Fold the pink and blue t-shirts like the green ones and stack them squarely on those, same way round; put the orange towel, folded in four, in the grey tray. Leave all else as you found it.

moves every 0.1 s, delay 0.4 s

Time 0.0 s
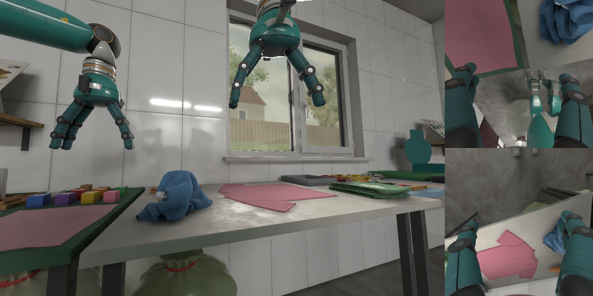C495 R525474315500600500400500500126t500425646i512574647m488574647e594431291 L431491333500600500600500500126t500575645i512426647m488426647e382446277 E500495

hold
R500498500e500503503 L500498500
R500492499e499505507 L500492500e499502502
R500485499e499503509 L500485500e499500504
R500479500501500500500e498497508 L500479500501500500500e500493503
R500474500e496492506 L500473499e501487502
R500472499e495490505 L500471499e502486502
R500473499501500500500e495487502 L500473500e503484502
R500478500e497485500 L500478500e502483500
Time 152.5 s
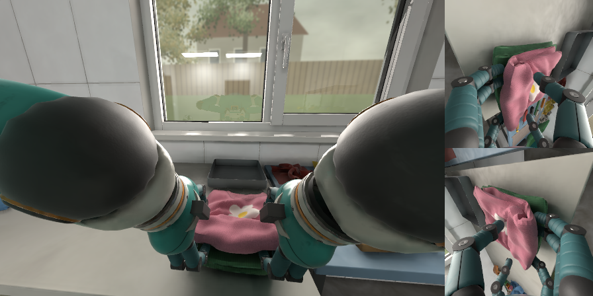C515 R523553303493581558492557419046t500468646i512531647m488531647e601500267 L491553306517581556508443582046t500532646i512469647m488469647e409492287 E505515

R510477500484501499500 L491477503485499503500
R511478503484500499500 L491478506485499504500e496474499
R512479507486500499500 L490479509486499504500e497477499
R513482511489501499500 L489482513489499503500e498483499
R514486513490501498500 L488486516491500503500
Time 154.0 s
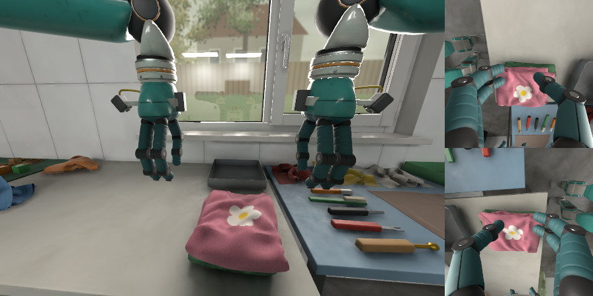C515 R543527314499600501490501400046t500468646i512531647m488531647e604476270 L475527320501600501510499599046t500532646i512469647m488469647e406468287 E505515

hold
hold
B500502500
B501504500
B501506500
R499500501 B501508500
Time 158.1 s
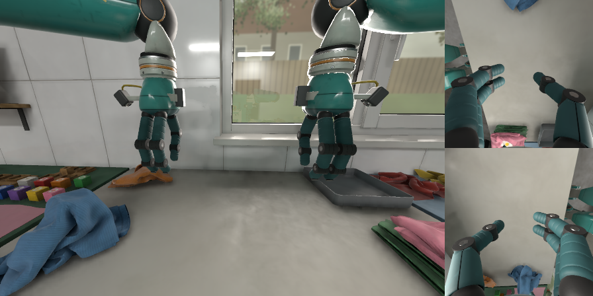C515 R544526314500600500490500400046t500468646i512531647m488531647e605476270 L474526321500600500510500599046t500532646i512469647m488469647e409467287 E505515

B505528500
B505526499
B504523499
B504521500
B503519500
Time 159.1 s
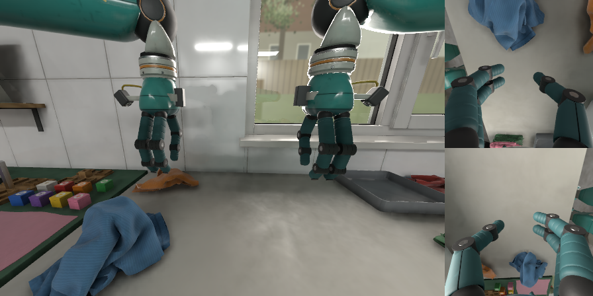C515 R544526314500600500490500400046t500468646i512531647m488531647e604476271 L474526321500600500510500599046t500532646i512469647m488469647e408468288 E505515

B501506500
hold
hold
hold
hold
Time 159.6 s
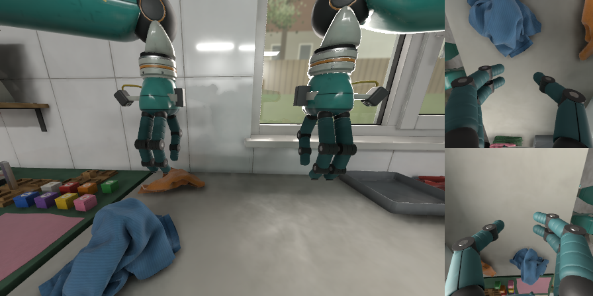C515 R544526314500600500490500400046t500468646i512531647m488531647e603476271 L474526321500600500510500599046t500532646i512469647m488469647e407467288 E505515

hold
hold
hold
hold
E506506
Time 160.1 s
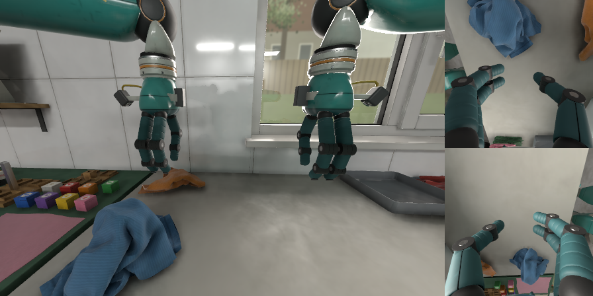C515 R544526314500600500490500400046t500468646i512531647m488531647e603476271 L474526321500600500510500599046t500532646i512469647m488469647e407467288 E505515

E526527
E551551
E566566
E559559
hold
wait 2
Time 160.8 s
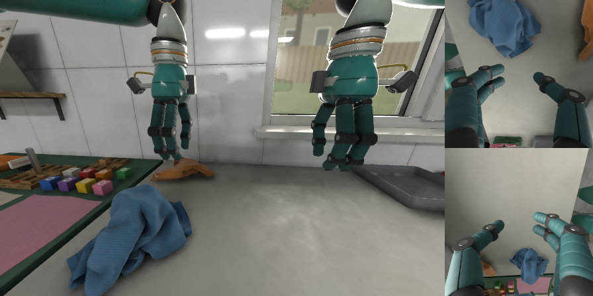C525 R558522306500600500474500403046t500468646i512531647m488531647e609472253 L490522325500600500527500596046t500532646i512469647m488469647e418464303 E515525

hold
hold
hold
hold
E497493
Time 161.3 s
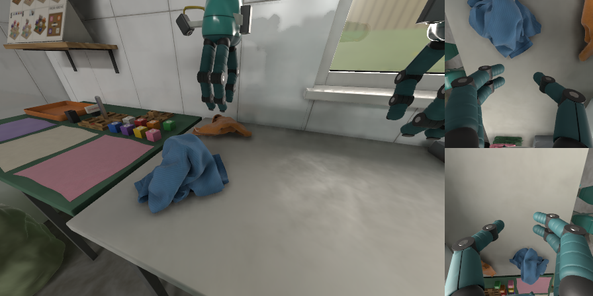C532 R567519299500600500462500408046t500468646i512531647m488531647e611469240 L502519326500600500539500592046t500532646i512469647m488469647e429461313 E522532

E489473
E479448
E473434
E476441
hold
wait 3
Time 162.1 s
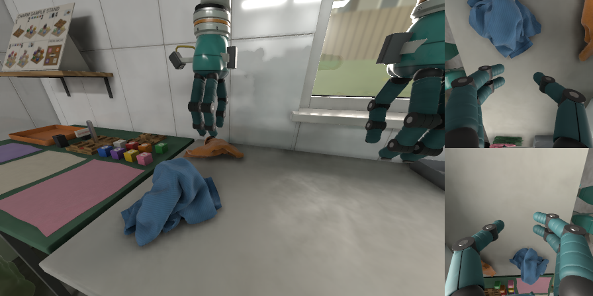C520 R561524303500600500470500405046t500468646i512531647m488531647e610474248 L494524325500600500531500595046t500532646i512469647m488469647e422465306 E517520

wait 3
R500499500 L500499500
R500498500 L500498500
R500498500e503504504 L500498500e498503505
Re506508507 Le497508508
Re507512509 L500500500e497512510
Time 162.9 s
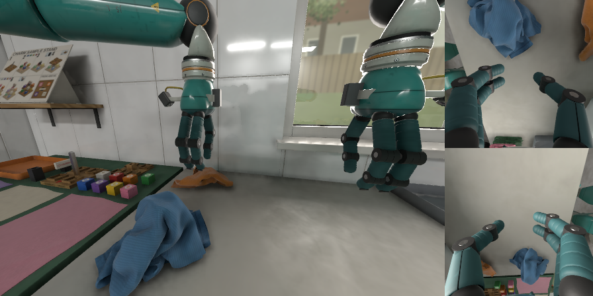C515 R558526306500600500473500404046t500468646i512531647m488531647e609476252 L491526325500600500527500596046t500532646i512469647m488469647e419467303 E515515

R500494501e506509508 Le498509509
Re505512509 Le498512509
R500498500e505515510 Le499515510
Re504515510 Le500515509
R500499500e503515510 L500499500e501515508
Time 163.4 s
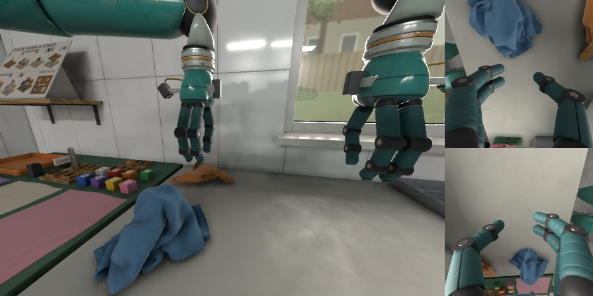C515 R558518306500600500473500404046t500468646i512531647m488531647e612472256 L491518325500600500527500596046t500532646i512469647m488469647e418464307 E515515

Re502515509 Le501515507
Re501515509 L500500500e502516507
R501499500e500514508 Le503515506
R501501500e499515508 L500501500e503515505
Re499512507 Le503513504
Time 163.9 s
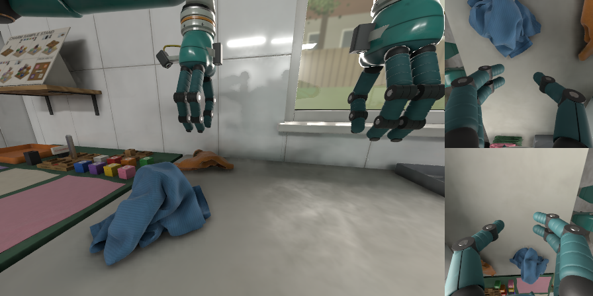C515 R559505307500600500473500404046t500468646i512531647m488531647e614468263 L491505326500600500527500596046t500532646i512469647m488469647e418460313 E515515

hold
R500500500e498507504 L500500500e502508502
R500501501e498507504 Le502507502
R500505500e499507503 L500504500
hold
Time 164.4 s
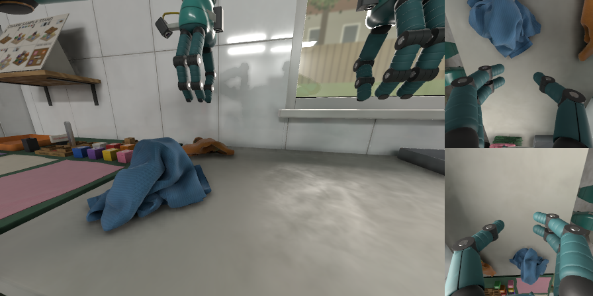C515 R559492309500600500473500404046t500468646i512531647m488531647e614461268 L491492328500600500528500596046t500532646i512469647m488469647e420453318 E515515

hold
hold
hold
hold
R498501504501499500500 L500501503t500501500i500499500m500499500
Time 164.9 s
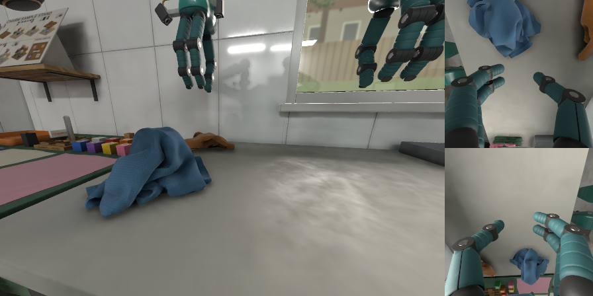C515 R559489309500600500473500404046t500468646i512531647m488531647e614460269 L492489328500600500528500596046t500532646i512469647m488469647e421452318 E515515

R495502508502498500500t500499500i500501500m500501500e497495502 L498501508501500500500t500503500i500497500m500497500e498495498
R492504515503497500500e495488503 L496502517e496492497
R489505522505496500500i500502500m500502500e493484504 L495501524502500499500t500503500i500496500m500496500e497491497
R485507529506495500500t500499500e489484507 L494502530502500499500t500504500i500496500m500496500e497496498
R484507532507494501500t500498500i500502500m500502500e486490510 L493502534503500499500i500496500m500496500
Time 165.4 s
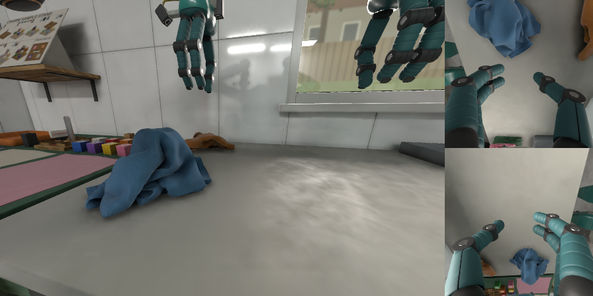C515 R558490311500600501475501403046t500468646i512531647m488531647e613459270 L491489330500600500528500596047t500533646i512468647m488468647e420452318 E515515

R484508533508494501500e485499512 L492503536503499499500t500505500i500495500m500495500
R483508533508494501500t500498500i500502500m500502500 L493502535503499499500
R483507534508493501500 L493502536504500499500t500505500i500495500m500495500
R483507534508493501500t500498500i500502500m500502500 L492502536
R483508533508494500500 L492502535503500500500t500505500i500495500m500495500
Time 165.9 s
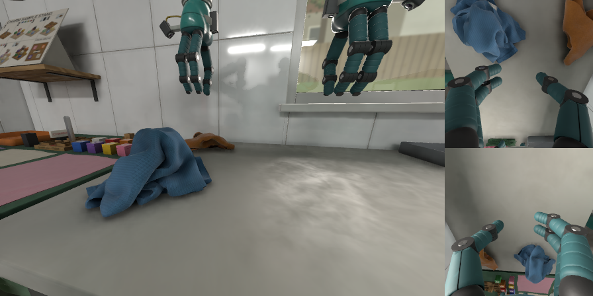C515 R552492325499599510483510402050t500466646i512533647m488533647e607454274 L488490344501600504527496596057t500538646i512464647m488464647e420450318 E515515

R483508533508494500500t500498500i500502500m500502500 L493502535504500499500
R483508533508494501500 L493502535504500499500t500505500i500494500m500494500
R484508533508494501500t500498500i500502500m500502500 L493502535504499499500i500496500m500496500
R484508533508493501500 L493502536t500506500i500494500m500494500
R484507533508493500500i500502500m500502500 L493502535503500500500t500504500i500496500
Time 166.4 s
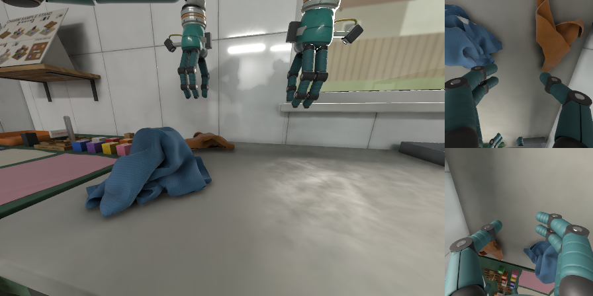C515 R543496343496597524495524403054t500464646i512535647m488535647e597457282 L484490364502600509527491596070t500544646i512457647m488457647e423452319 E515515

R485507530507495500500t500499500 L493501532504500500500t500505500i500495500m500495500
R487506525506496501500 L494501527503500499500
R491504518505496501500 L496501519502500499500t500503500i500497500
R495503511 L498501512502500500500
R498501505 Lm500499500
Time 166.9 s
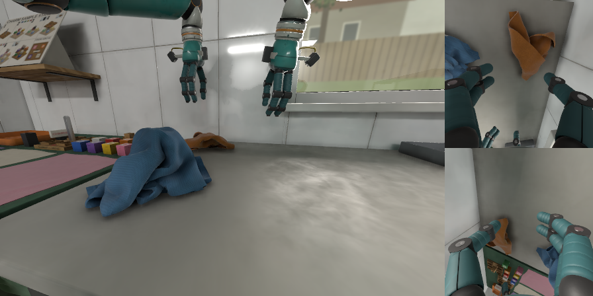C515 R534500362492593536506536407058t500462646i512537647m488537647e586461287 L481491383504599514526486595083t500551646i512450647m488450647e431452321 E515515

R499500501501500500500 L500500501
hold
hold
L500501501500502500500t500499500i500501500
L500501501501504500500i500500499
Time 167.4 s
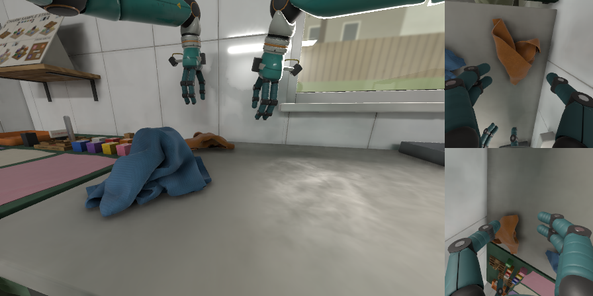C515 R530502369490591541510542410059t500461646i512537647m488538647e583462289 L479492391505599517526483595089t500554646i512447647m488448647e435453322 E515515

L501502502501508500500t500495500i500503500m500502500
L501504503502511500500t500497500i500503500
L502505504502514500500t500496500i500504501m500503500
L502505504502516501500t500489500i500510500m500509500
L502505504503517500500t500498500i500503500m500504500
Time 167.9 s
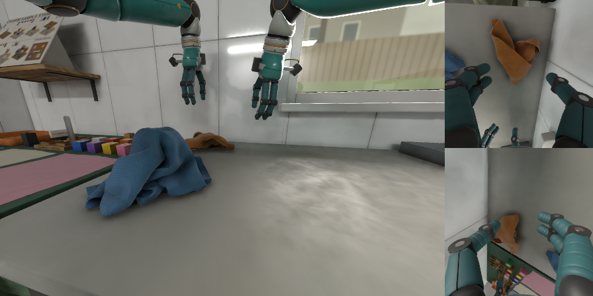C515 R530502369490591541510542410059t500461646i512537647m488538647e583462289 L479492391505598517530482594089t500553646i512448646m488447647e434453322 E515515

L502505505503517500500t500500499i500503500m500504500
L501505505502517500500t500501500
L502505504502517500500t500499500i500503500m500504500
L502505504503516501500t500497500
L502505505503517501500t500495500i500505500m500504500
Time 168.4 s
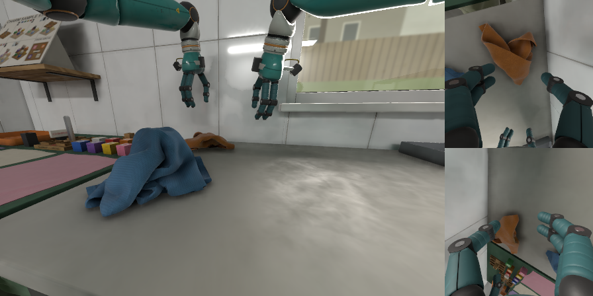C515 R530502369490591541510542410059t500461646i512537647m488538647e583462289 L480495393510598520555478580074t500545646i512455647m488454647e433455322 E515515

L502505505503517500500t500485499i500512499m500511499
L501506504503517500500t500495500i500504500m500504500
L501506504503516500500t500495500i500505500m500505500
L501506503503516501500t500502500i500499500m500499500
L501506502503517501500
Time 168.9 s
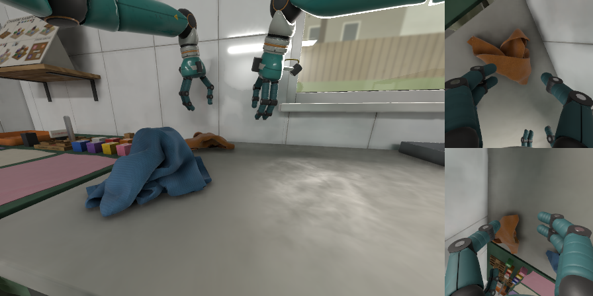C515 R530502369490591541510542410059t500461646i512537647m488538647e583462289 L482497396516597520580475555062t500540646i512461647m488460647e434457322 E515515

L501506503504517501500t500501500i500499500m500501500
L501506503504516501500m500501500
L500506502504516501500m500501500
L500506501504517501500t500496500i500503500m500502500
L500506502505517501500t500497500
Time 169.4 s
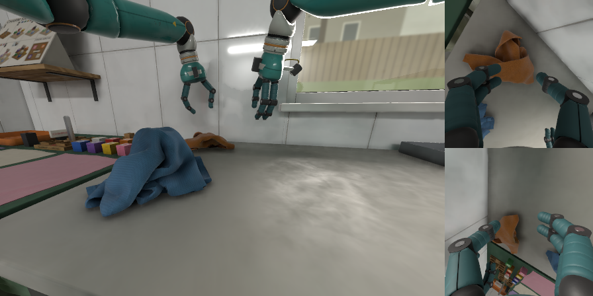C515 R530502369490591541510542410059t500461646i512537647m488538647e583462289 L482501398521596520593474526057t500537645i512464646m488463647e433459322 E515515

L500507502505516501500t500495500i500504500m500504500
L500507501504516501500t500499500i500502500m500502500
L500506501504516501500t500496500i500503500m500503500
L500506502504516501500t500499500i500501500m500501500
L500507502504516501500i500501500m500501500
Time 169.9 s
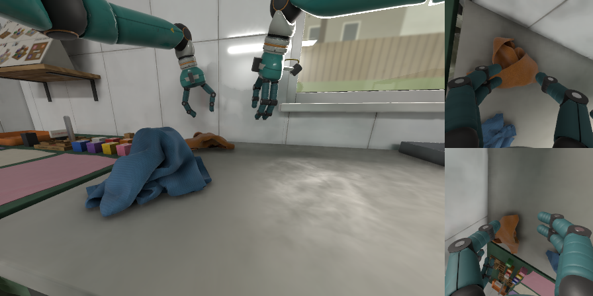C515 R530502369490591541510542410059t500461646i512537647m488538647e583462289 L483504399526594521597475494051t500534645i512466647m488466647e431462322 E515515

L501507502504516501500t500499500
L500506501504515501500t500499500i500501500m500502500
L500504501504513501500t500499500
L500503501503509501500t500501500m500501500
L500502501501505500500t500501500
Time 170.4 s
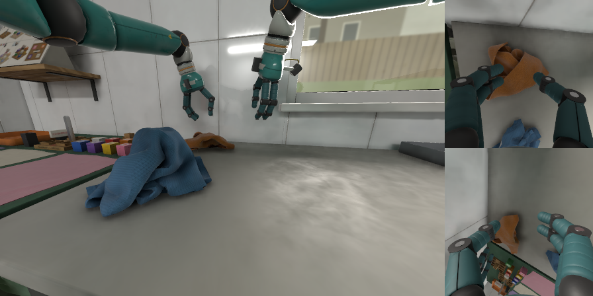C515 R530502369490591541510542410059t500461646i512537647m488538647e583462289 L483507400530593520592478466047t500532645i512468647m488468647e431464323 E515515

L500501500500503500500
L500501500500501500500
hold
hold
L501502500500501499500t500499500i500501500m500501500
